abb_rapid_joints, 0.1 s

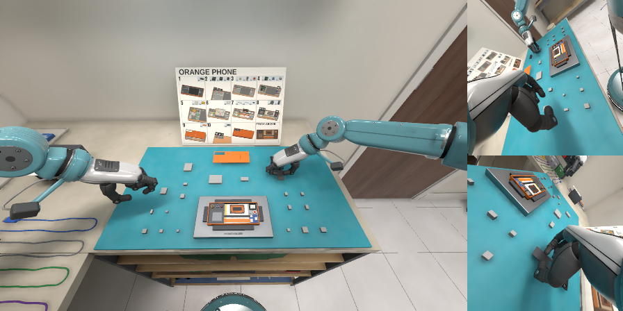R joints 100 45 -110 91 123 -44 -65, 516 -162 12, 9 0 -100, -1 100 0, 7, tips 18 31 106, 18 62 108, 6 43 67. L joints 124 82 -120 131 101 -48 -21, 382 246 95, 0 0 -100, -43 90 0, 14, tips 17 -27 106, 18 -67 108, 6 -43 74. Torso joints 262. Base. Head 0 46. Camera 167 0 467, 70 0 -72, 0 -100 0
T_ROB_R: MoveAbsJ [99.9,45.0,-110.1,90.9,122.7,-44.1,-64.8], vmax, fine, tool0;
T_ROB_R: g_MoveTo 6.7;
T_ROB_R: Set_thumb [18.0,30.8,105.9];
T_ROB_R: Set_index [17.8,61.6,108.1];
T_ROB_R: Set_middle [6.2,43.4,67.2];
T_ROB_L: MoveAbsJ [123.6,81.8,-120.2,131.4,101.0,-47.9,-21.3], vmax, fine, tool0;
T_ROB_L: g_MoveTo 13.5;
T_ROB_L: Set_thumb [17.4,-26.8,106.4];
T_ROB_L: Set_index [17.5,-67.3,107.9];
T_ROB_L: Set_middle [6.4,-43.4,74.2];
Set_torso [261.6];
Set_base [0.0,0.0,0.0];
Set_head [0.0,45.8];

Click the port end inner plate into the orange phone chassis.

T_ROB_R: MoveAbsJ [104.5,45.4,-111.4,92.8,123.6,-45.5,-62.5], vmax, fine, tool0;
T_ROB_R: g_MoveTo 4.2;
T_ROB_R: Set_thumb [18.3,32.4,105.4];
T_ROB_R: Set_index [18.9,59.1,106.6];
T_ROB_R: Set_middle [6.2,43.3,67.0];
T_ROB_L: MoveAbsJ [123.9,82.0,-120.0,131.5,101.1,-48.2,-21.2], vmax, fine, tool0;
T_ROB_L: g_MoveTo 13.7;
T_ROB_L: Set_thumb [17.4,-26.9,106.4];
T_ROB_L: Set_middle [6.3,-43.3,75.1];
Set_torso [260.2];
